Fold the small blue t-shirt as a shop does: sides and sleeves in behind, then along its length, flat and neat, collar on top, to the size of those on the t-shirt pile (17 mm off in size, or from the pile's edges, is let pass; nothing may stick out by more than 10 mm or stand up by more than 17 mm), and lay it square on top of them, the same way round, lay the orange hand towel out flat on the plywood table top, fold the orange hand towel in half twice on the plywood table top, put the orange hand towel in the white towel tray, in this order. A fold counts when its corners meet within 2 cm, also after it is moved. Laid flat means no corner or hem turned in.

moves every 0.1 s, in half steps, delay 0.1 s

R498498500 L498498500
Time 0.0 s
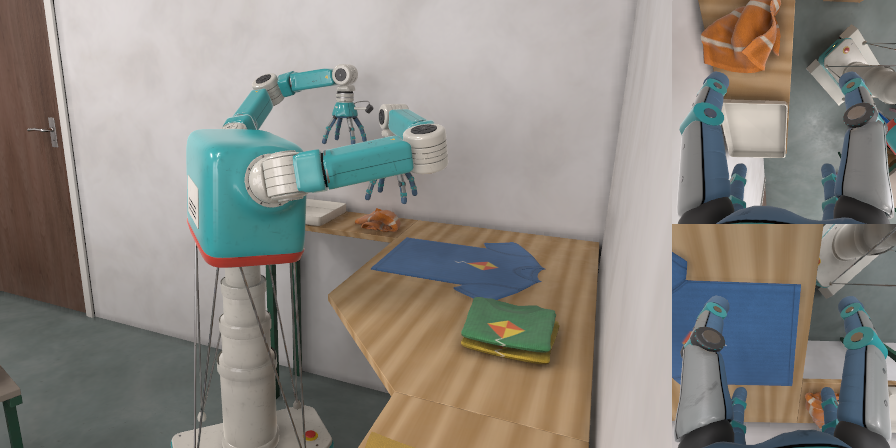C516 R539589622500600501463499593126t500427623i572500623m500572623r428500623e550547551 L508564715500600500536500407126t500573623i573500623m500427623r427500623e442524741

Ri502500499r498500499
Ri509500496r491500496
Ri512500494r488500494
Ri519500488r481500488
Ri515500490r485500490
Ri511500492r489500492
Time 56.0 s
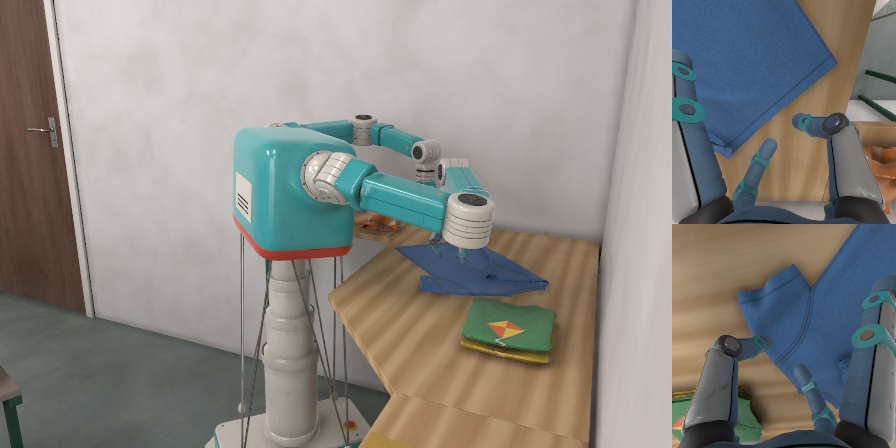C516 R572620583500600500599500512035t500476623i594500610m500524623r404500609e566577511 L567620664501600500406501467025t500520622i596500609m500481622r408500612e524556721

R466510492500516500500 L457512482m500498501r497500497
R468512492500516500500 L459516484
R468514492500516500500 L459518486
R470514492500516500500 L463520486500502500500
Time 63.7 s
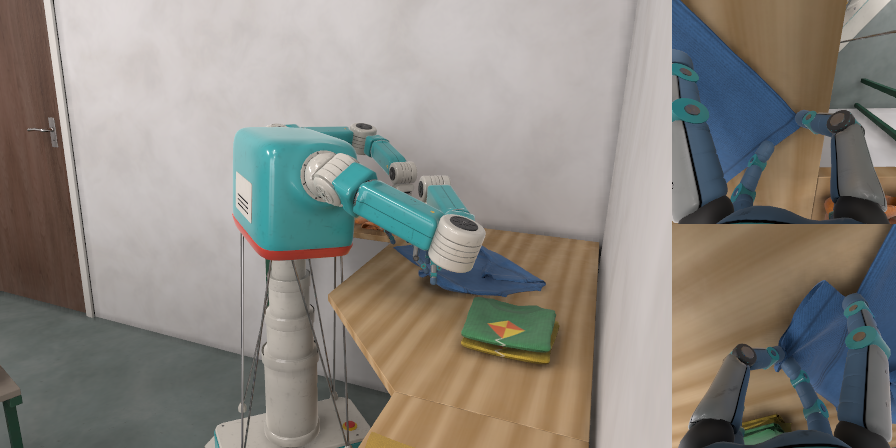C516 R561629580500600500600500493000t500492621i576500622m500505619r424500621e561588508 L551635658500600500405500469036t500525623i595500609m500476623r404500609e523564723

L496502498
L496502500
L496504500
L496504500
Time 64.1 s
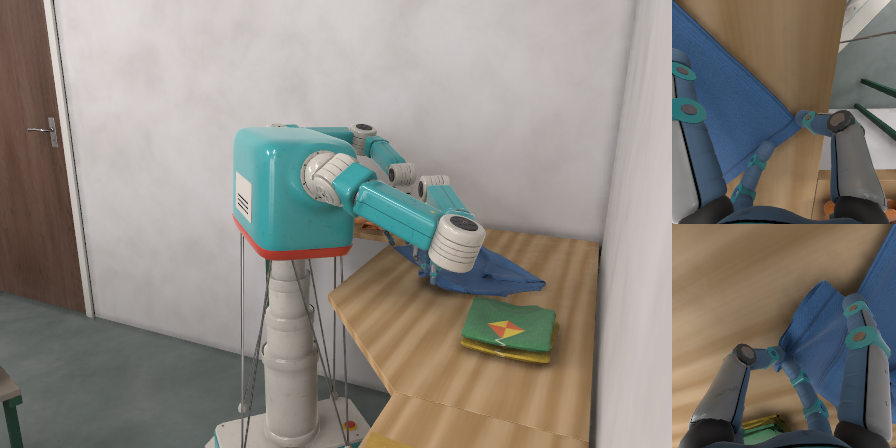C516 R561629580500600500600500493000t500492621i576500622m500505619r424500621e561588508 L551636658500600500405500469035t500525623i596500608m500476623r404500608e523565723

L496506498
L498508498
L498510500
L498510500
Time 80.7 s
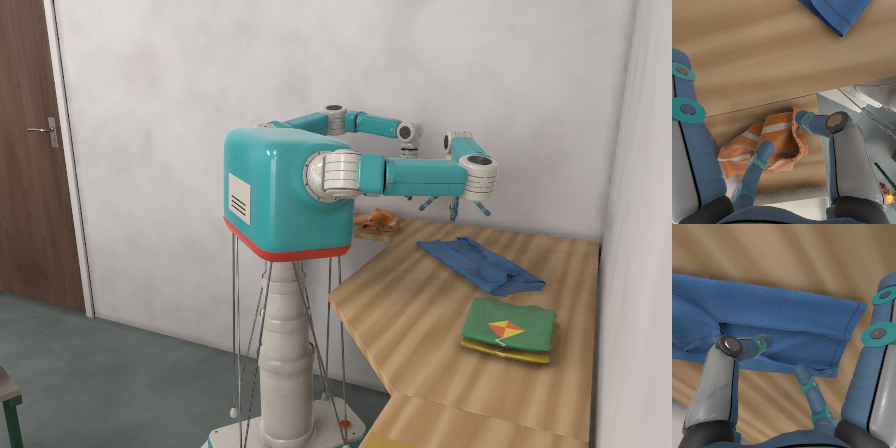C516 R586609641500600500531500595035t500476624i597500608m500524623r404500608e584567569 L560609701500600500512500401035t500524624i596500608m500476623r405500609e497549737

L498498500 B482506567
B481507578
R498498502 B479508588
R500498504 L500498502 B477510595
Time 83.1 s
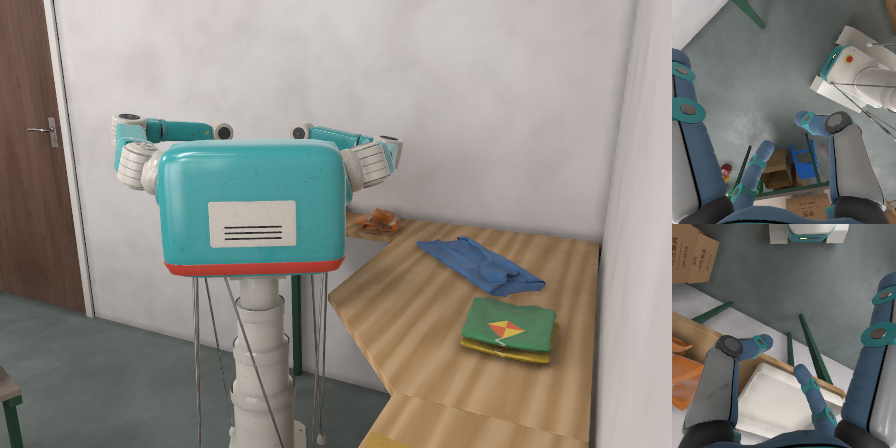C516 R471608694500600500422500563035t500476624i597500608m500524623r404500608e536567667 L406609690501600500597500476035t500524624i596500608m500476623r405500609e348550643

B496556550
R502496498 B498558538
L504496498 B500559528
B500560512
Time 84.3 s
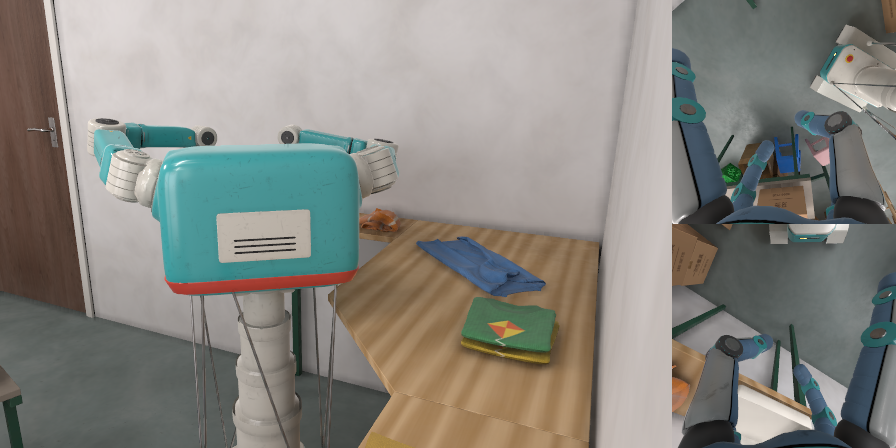C516 R466609666500600500417500555035t500476624i597500608m500524623r404500608e535567641 L401609656500600500599500485035t500524624i596500608m500476623r405500609e350549601

B435550538
B436549538
B438548538
B442547538
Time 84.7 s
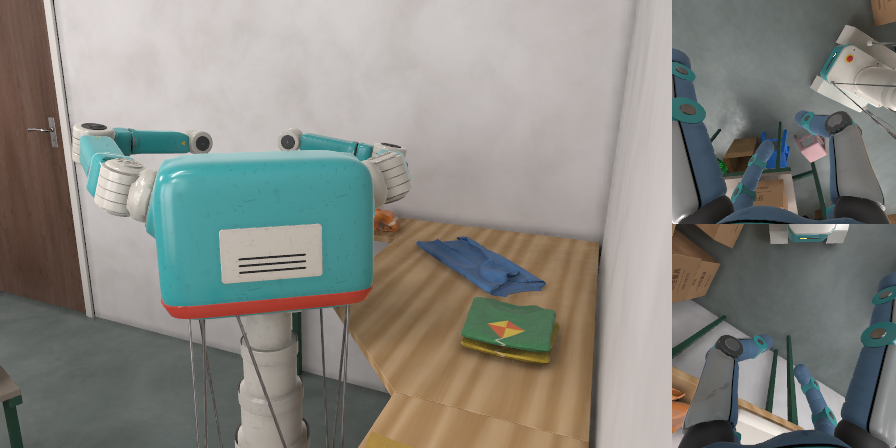C516 R469608639500600500415500553035t500476624i597500608m500524623r404500608e538567617 L405609628500600500599500488035t500524624i596500608m500476623r405500609e354549572

B449547537
B458546535
B467546534
B479546532
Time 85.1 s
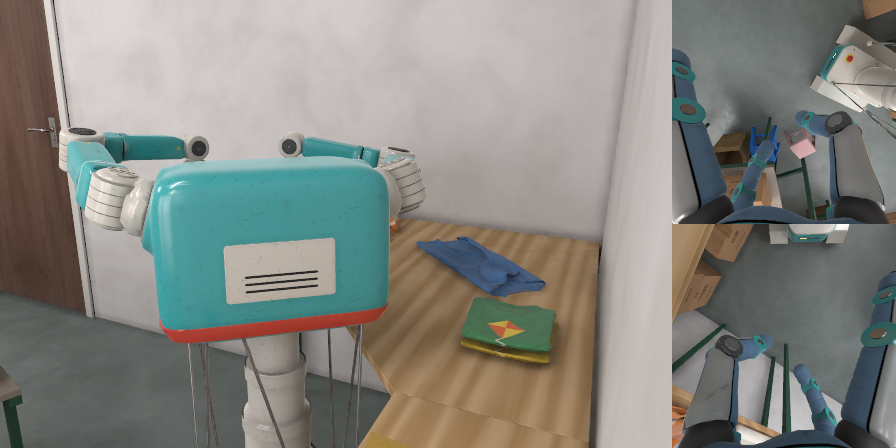C516 R471608620500600500414500551035t500476624i597500608m500524623r404500608e541567600 L407609607500600501599500490035t500524624i596500608m500476623r405500609e358549552

hold
hold
hold
R502498502
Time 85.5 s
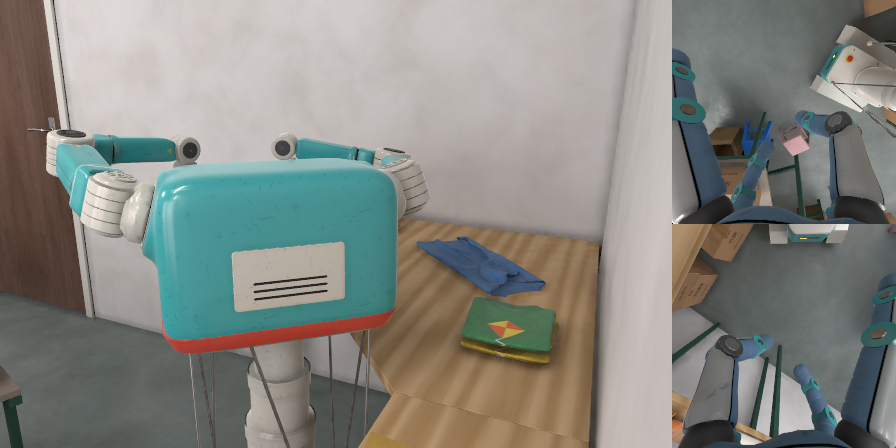C516 R464608616500600500411500545035t500476624i597500608m500524623r404500608e534567603 L401608599500600501600500497035t500524624i596500608m500476623r405500609e355549543

R510496499 L510494499
L504494496
hold
hold
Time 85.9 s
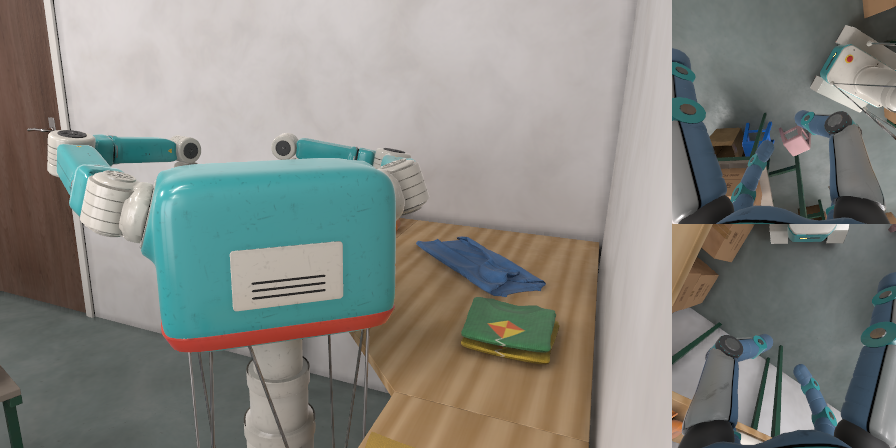C516 R467608617500600500412500547035t500476624i597500608m500524623r404500608e536567602 L403609601500600500600500494035t500524624i596500608m500476623r405500609e356549545

hold
B504500499
B515500497
B530500504
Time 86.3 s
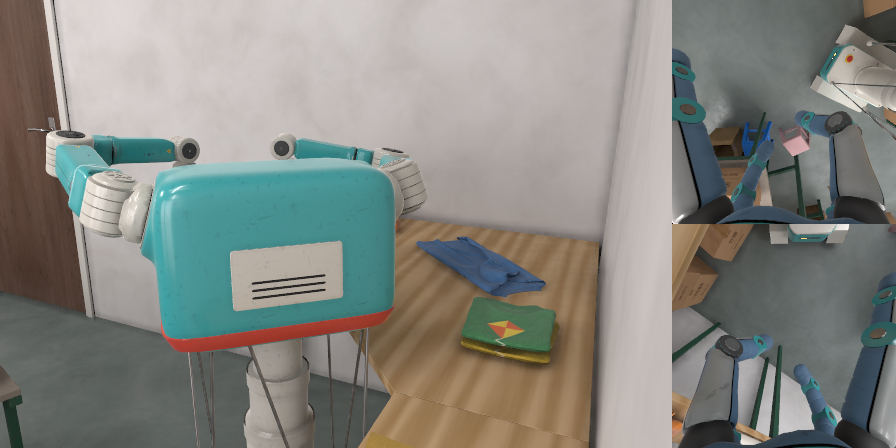C516 R469608617500600500413500549035t500476624i597500608m500524623r404500608e536567604 L405608603500600501600500492035t500524624i596500608m500476623r405500609e356550548

B541500504
B543497484
B535497485
B520496491
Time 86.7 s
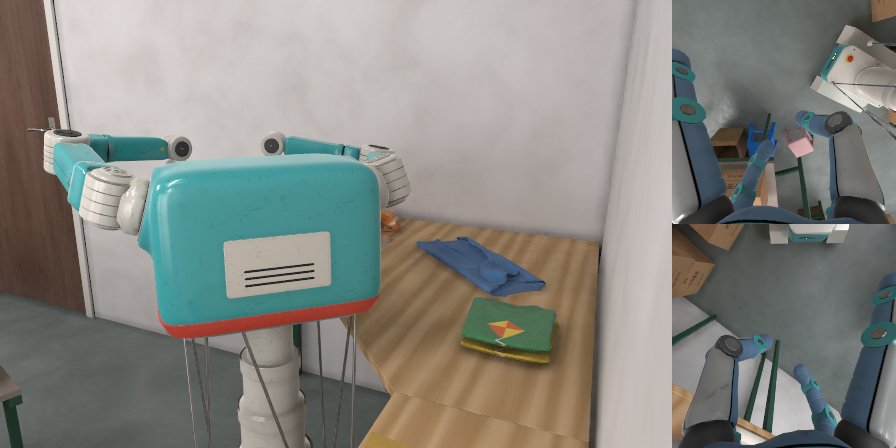C516 R459609633500600500411501546035t500476624i597500608m500524623r404500608e529567618 L396609616500600500600500496035t500524624i596500608m500476623r405500609e350550558

B507496493
B501496484
B501495468
R502498500 L502498502 B501494453
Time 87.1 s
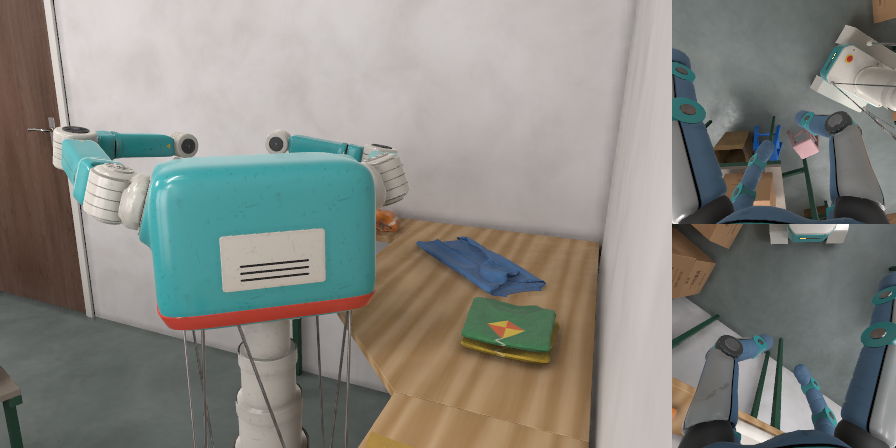C516 R462608636500600500413500549035t500476624i597500608m500524623r404500608e531567620 L398608622500600500600500493035t500524624i596500608m500476623r405500609e350549567

R502500502 B500493443
R504498500 L504498500 B499491437
B500489436
B500486438
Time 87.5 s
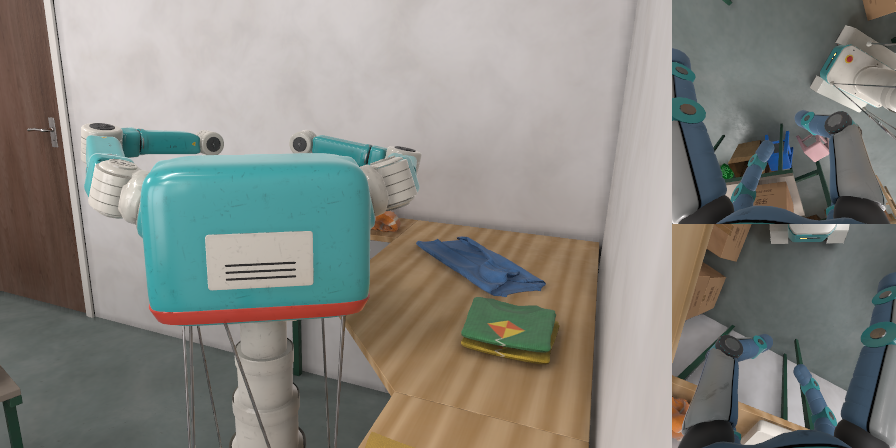C516 R484608634500600500424500565035t500476624i597500608m500524623r404500608e551567603 L419608633500600500596500474035t500524624i596500608m500476623r405500609e363550591

B499484449
B499481463
B498479474
R500498498 B498478491
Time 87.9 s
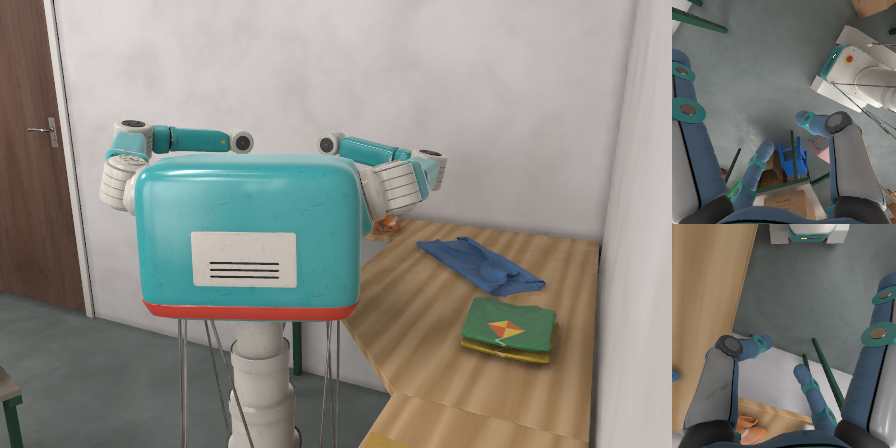C516 R499608631500600500434500575035t500476624i597500608m500524623r404500608e560567593 L435609639500600500592500460035t500524624i596500608m500476623r405500609e371550603

L496498498 B498477496
R498496498 B497477497
B496477496
B497477493
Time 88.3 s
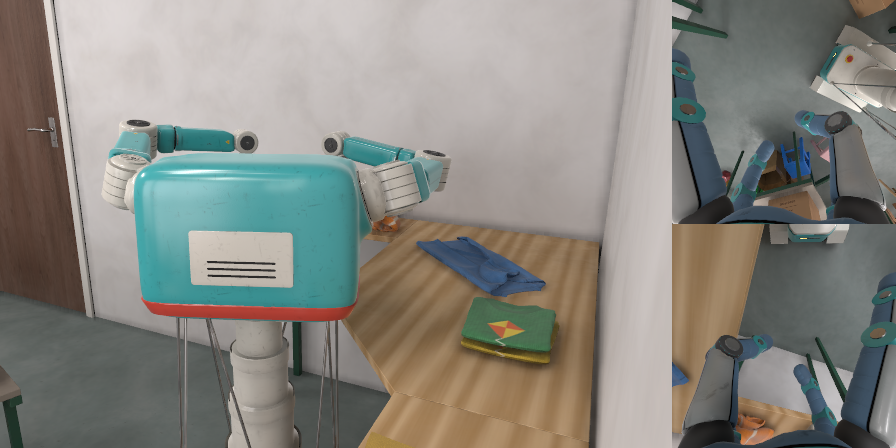C516 R501608631500600500435500576035t500476624i597500608m500524623r404500608e561567592 L436609640500600500591500459035t500524624i596500608m500476623r405500609e372550605

B497477489
B497476491
B496476489
B496475489
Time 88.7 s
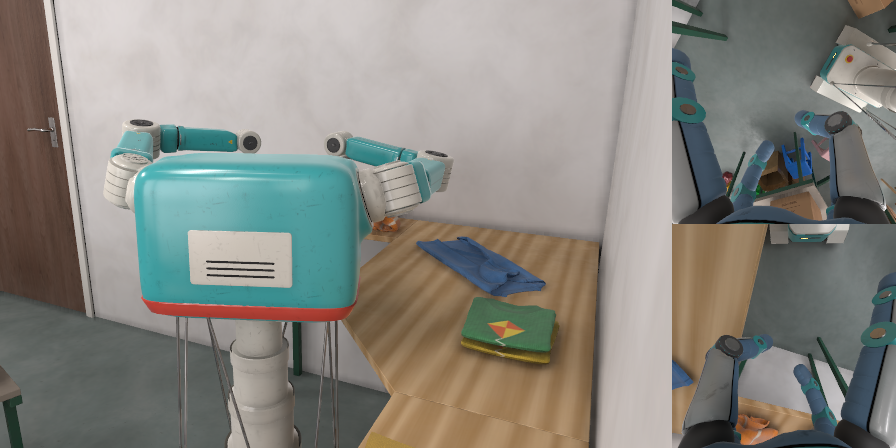C516 R503609631500600500437500577035t500476624i597500608m500524623r404500608e562567590 L439609641500600500590500457035t500524624i596500608m500476623r405500609e374550607

L500496498 B497475485
B497474485
B497473489
B496473487
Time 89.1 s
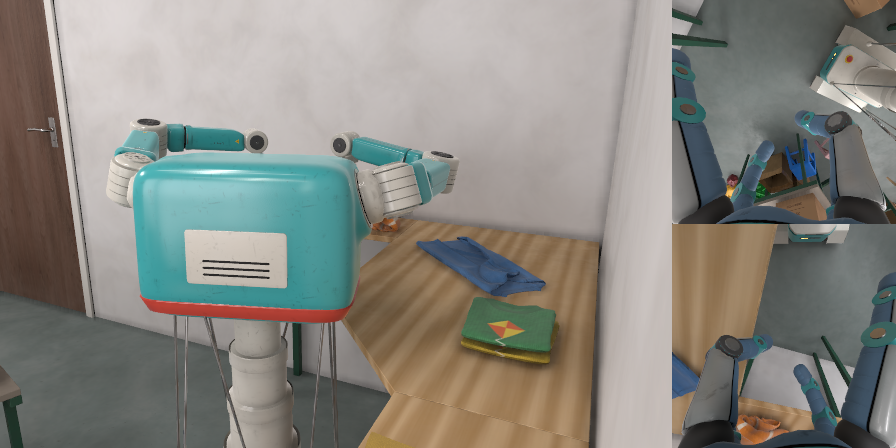C516 R508609629500600500440500580035t500476624i597500608m500524623r404500608e565567586 L444609641500600500588500453035t500524624i596500608m500476623r405500609e377549611

B496472485
B496472481
B497471482
B497470484
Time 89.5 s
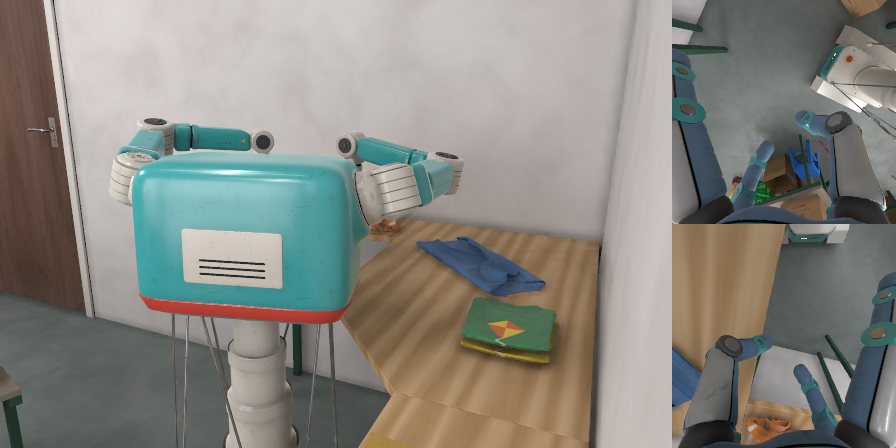C516 R512608627500600500443500582035t500476624i597500608m500524623r404500608e567567581 L449608642500600500586500449035t500524624i596500608m500476623r405500609e381549615

B496469486
B496468486
B496468480
B496467482
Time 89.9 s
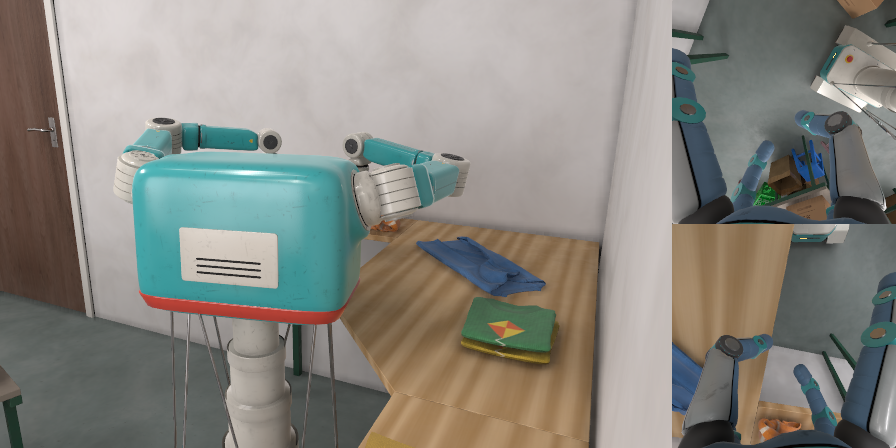C516 R518608624500600500449500586035t500476624i597500608m500524623r404500608e571567575 L456608643501600500583500444035t500524624i596500608m500476623r405500609e387549620

B496466483
B496465483
B496464486
B495463485
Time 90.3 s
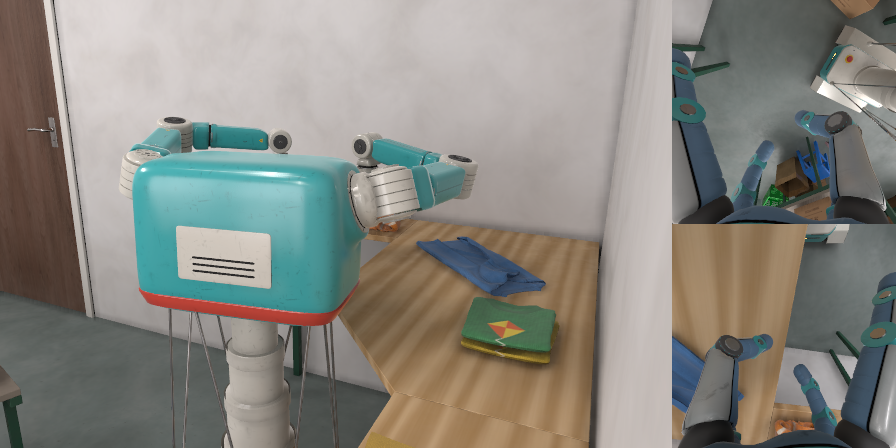C516 R523608622500600500452500588035t500476624i597500608m500524623r404500608e573567571 L461609644500600500580500440035t500524624i596500608m500476623r405500609e391549624

B495463486
B496462483
B496462485
B496460494
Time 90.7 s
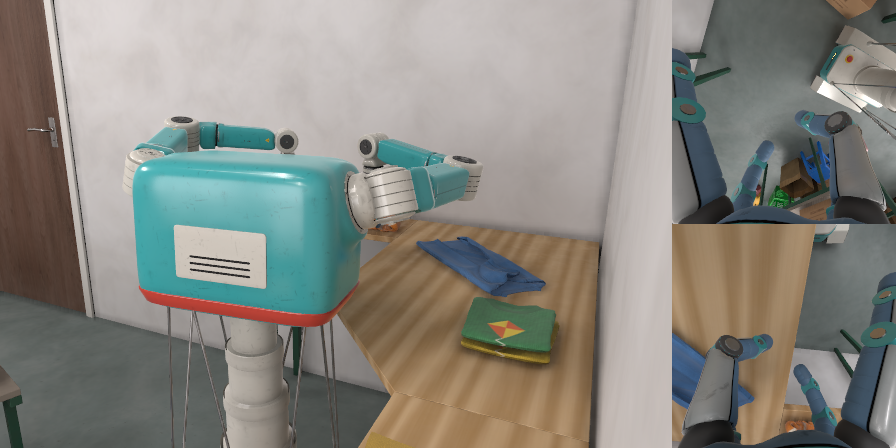C516 R529608619500600500458500591035t500476624i597500608m500524623r404500608e575567565 L469608644501600500576500435035t500524624i596500608m500476623r405500609e398550629

B495460495
B495460491
B495460488
B496459488
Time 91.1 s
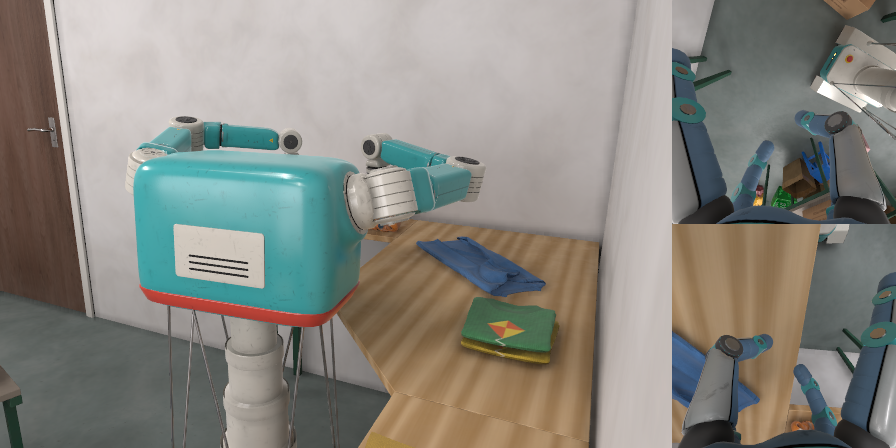C516 R529608618500600500459500591035t500476624i597500608m500524623r404500608e576567563 L470608644500600500576500435035t500524624i596500608m500476623r405500609e398549629

B496459489
hold
B496458500
hold
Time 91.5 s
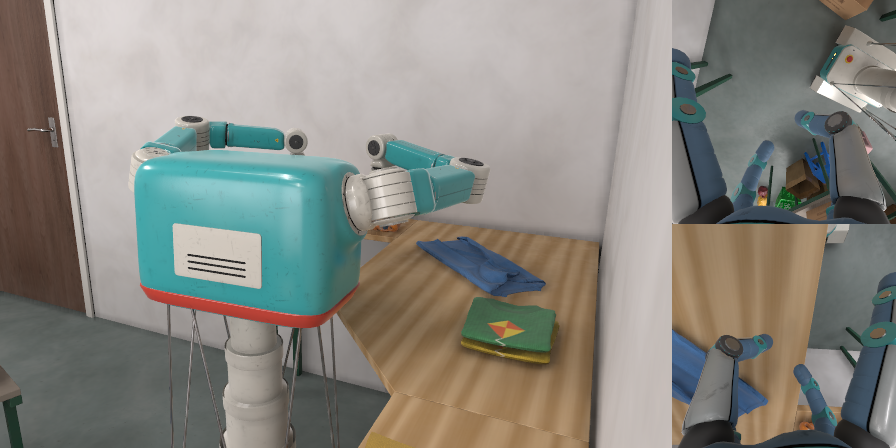C516 R531608617500600500461500592035t500476624i597500608m500524623r404500608e576567561 L472609644500600500574500433035t500524624i596500608m500476623r405500609e400549630

hold
hold
hold
B500500500
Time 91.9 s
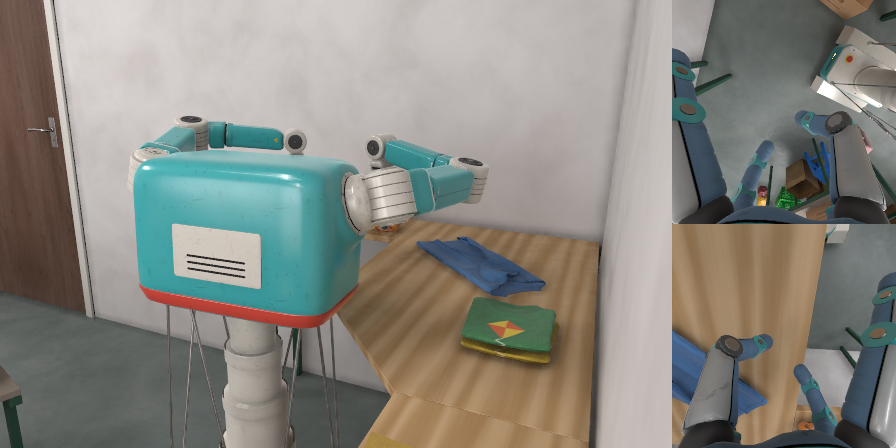C516 R531608617500600500461500592035t500476624i597500608m500524623r404500608e576567561 L472608644500600500575500433035t500524624i596500608m500476623r405500609e400549630

hold
hold
hold
hold
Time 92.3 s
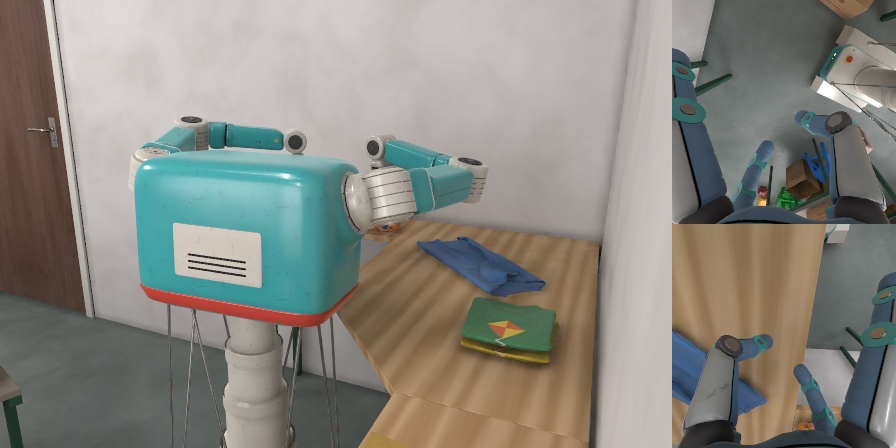C516 R531609617500600500461500592035t500476624i597500608m500524623r404500608e576567561 L472609644500600500574500433035t500524624i596500608m500476623r405500609e400549630

hold
hold
hold
hold
